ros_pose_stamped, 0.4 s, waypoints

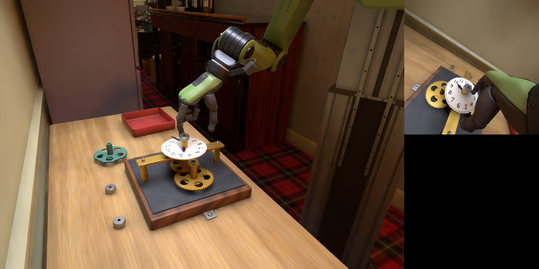R 396 -292 140, 0 1 -100, 87 -50 0, 41, tips 15 8 124, 15 85 126, 6 43 74, -10 40 66. Base. Camera 848 127 430, -67 -59 -44, -67 75 1
pose: {position: {x: 0.3959, y: -0.2923, z: 0.1398}, orientation: {x: -0.865, y: -0.502, z: -0.002, w: 0.002}}
gripper: {position: 0.0410}
thumb: {thumb_x: 0.0149, thumb_y: 0.0080, thumb_z: 0.1241}
index: {index_x: 0.0150, index_y: 0.0849, index_z: 0.1258}
middle: {middle_x: 0.0060, middle_y: 0.0432, middle_z: 0.0741}
ring: {ring_x: -0.0099, ring_y: 0.0401, ring_z: 0.0661}
base: {forward: 0.0000, left: 0.0000, turn_left: 0.000}

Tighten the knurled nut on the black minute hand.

pose: {position: {x: 0.4242, y: -0.2865, z: 0.1400}, orientation: {x: -0.858, y: -0.513, z: -0.001, w: 0.002}}
gripper: {position: 0.0409}
thumb: {thumb_x: 0.0150, thumb_y: 0.0079, thumb_z: 0.1241}
index: {index_x: 0.0149, index_y: 0.0847, index_z: 0.1258}
middle: {middle_x: 0.0058, middle_y: 0.0432, middle_z: 0.0733}
ring: {ring_x: -0.0099, ring_y: 0.0401, ring_z: 0.0662}
base: {forward: -0.0001, left: 0.0000, turn_left: 0.000}
